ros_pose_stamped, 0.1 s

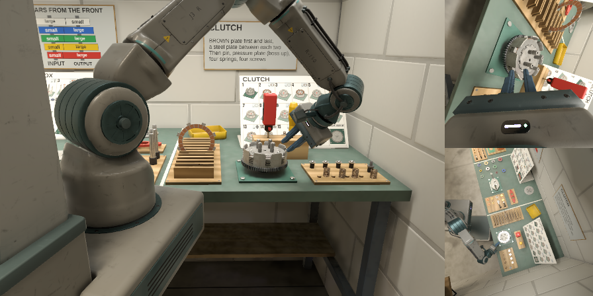R 511 -260 895, 40 57 -72, 40 59 70, 18. Base. Camera -351 -319 1155, 91 27 -31, 29 -96 1
pose: {position: {x: 0.5115, y: -0.2596, z: 0.8946}, orientation: {x: 0.274, y: 0.885, z: 0.359, w: 0.114}}
gripper: {position: 0.0184}
base: {forward: 0.0000, left: 0.0000, turn_left: 0.000}

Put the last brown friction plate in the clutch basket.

pose: {position: {x: 0.5164, y: -0.2393, z: 0.9008}, orientation: {x: 0.300, y: 0.886, z: 0.339, w: 0.106}}
